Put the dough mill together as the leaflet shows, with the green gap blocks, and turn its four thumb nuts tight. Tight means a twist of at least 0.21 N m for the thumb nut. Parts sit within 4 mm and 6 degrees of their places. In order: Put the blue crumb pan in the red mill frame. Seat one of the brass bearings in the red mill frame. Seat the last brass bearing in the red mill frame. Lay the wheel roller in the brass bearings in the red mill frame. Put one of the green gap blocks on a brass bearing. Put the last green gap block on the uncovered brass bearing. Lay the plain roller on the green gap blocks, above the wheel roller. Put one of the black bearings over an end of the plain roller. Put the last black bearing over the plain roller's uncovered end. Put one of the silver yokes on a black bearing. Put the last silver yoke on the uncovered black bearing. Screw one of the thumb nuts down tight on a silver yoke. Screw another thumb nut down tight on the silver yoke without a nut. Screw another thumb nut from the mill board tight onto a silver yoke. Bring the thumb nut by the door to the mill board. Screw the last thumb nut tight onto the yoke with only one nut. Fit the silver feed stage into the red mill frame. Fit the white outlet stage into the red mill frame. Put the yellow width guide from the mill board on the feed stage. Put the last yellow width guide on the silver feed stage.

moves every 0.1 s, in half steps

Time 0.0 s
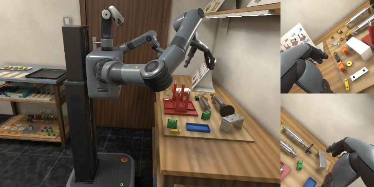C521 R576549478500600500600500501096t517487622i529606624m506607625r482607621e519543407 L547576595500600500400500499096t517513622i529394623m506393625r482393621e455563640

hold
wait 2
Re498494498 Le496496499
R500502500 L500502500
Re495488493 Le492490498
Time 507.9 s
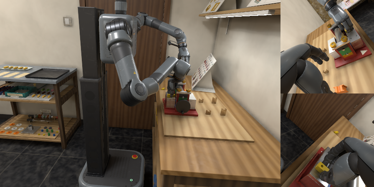C521 R553603515499600503493497600010t517533624i525561625m506559625r486543557e498568426 L579575582500600500483500599084t517502623i528404624m506399624r487460567e505496647

Rt500499500m500501500r500499500 L487522512500530500500t500486500i499513500m500512500
R500494500t500499500i500502500m500502500 L484530517502542500500t500486500i499513500m500512500
R500482500t500498500i500503500m500502500e500502502 L481536523502552500500t500487500i499513500m500512500
R500468500t500495500i501506500m500507500r500500502 L479540524500558500500t500488500i499513500m500512500
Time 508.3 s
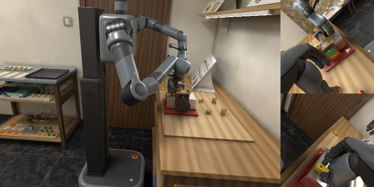C521 R553600515499600503493497600015t517531624i525564625m506561625r487542557e499568426 L575582586500600500516500599051t517485623i527421625m506414624r487460567e508501647

R500450500t500493500i501506500m500508500r500499505 L476542526500560500500t500491500i500505500m500512500e530530494
R500434498r500499505 L476544526502560500500t500498500i500505500m500512500e530528492
R501426494500502500500r500499506 L478542526502560500500t500499500i500503500m500505500
R505426487t500499500r500499505 L476542526502560500500t500502500i500500501
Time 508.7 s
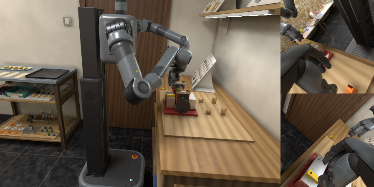C521 R553586514500600503493497600027t517525624i526569625m506569625r487540563e502566426 L570591591500600499557500582037t517480623i526427625m506426625r487460567e514507646

R511440468500506500500 L476544526502560500500t500497500i500502500m500501500r500500499
R520456445500512502500r500500502 L476544526502560500500t500499500i500501500m500502500r500500499
R529474420500518502500 L476542526502558500500t500498500i500503499
R539484404498520500500 L477542524502558498500t500494499i500504499m500504499r500500499
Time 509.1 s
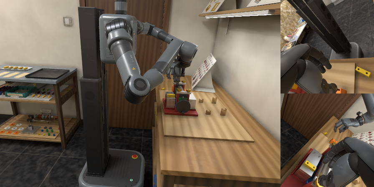C521 R558578501500600503504497600028t517525624i526569625m506569625r487540566e501562420 L565601597500600499587501549034t517479623i526428624m506427625r487460566e518514644

R541490394498522500500e463484470 L475544523502560498500t500499500i500501500m500501500r500500501
R541490394498522502500 L476542526502560500500t500495499i500502500m500503499r500500499
R540490396498522502500 L476542528502560500500t499502501i500498501m500499501r500500501e509516494
R542488398496520499500 L476544526502560500500i500498500e507510495
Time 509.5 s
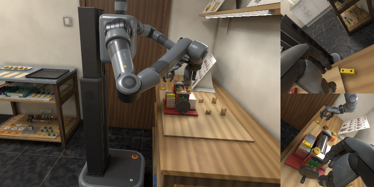C521 R567575478500600502520498598028t517525624i526569625m506569625r487540566e494559414 L560610603500600499600500506031t517476623i526429625m506429624r487460566e520519642

R536490407498518500500 L476542526502560498500t500503501
R531492421498516500500 L477542524502558498500
R522494441498512502500 L477538522502554500500
R514496462498508502500 L479534520500548500500
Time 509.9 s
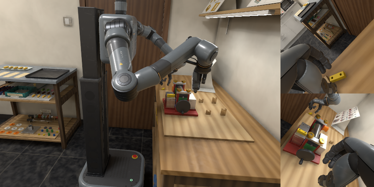C521 R573574463500600501530500595028t517525624i526569625m506569625r487540566e491555410 L555618607499600500594500465034t517478624i526428624m506428625r487460567e520522642

R508498483 L486524518500536498500
L492516511500522498500
L495508505502510500500
hold
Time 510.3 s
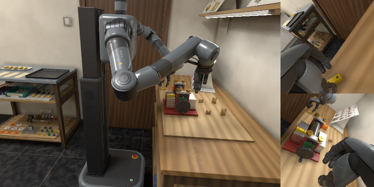C521 R573574462500600500531500595028t517525624i526569625m506569625r487540566e491555410 L554621609500600500587500452034t517478624i526428624m506428625r487460567e519523642

R500500500 L500500500500500500500
hold
Lt500496500i500502500m500504500
L500510500500502500500t500494500i500504500m500506500
L500524500t500494500
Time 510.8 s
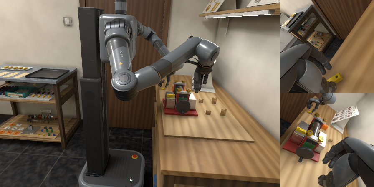C521 R573574462500600500531500595028t517525624i526569625m506569625r487540566e491555410 L554623609500600500587500451026t517474624i526430624m506432625r487460567e520523642

L500530500500502500500t500495499i500504500m500506499
L500528500t500496499i500504500m500506499
L500520500t500496500i500504500m500506500
L500512498i500504500m500505500
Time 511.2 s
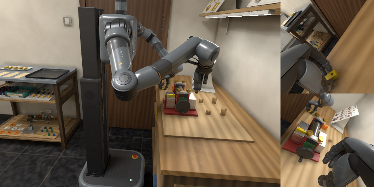C521 R573574462500600500531500595028t517525624i526569625m506569625r487540566e491555410 L554628609500600500587500450015t517469623i525435624m506439625r487460567e521527641

L500506500t500498500i500504500m500505500
Lt500496500i500504500m500505500
Lt499500500i500504500m500499500
Li500505500m500499500
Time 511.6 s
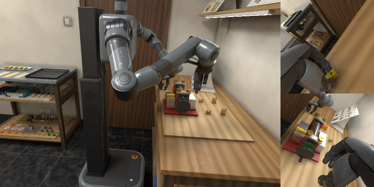C521 R573574462500600500531500595028t517525624i526569625m506569625r487540566e491555410 L554629609500600500587500450012t517469624i525439625m506441625r487460567e521528641

Lt500496499i500501500m500503499
Lt501489497i500502499m500506498r500500498
Lt502484495i500504498m500508497r500500497
Li500506498
